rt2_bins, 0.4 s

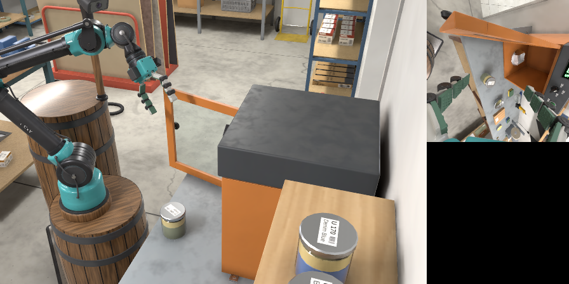R 436 240 1219, 58 24 -78, 71 31 63, 116. Camera 1554 -138 1860, -75 37 -55, 45 89 -1

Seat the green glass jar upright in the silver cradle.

0 175 108 82 183 166 67 0
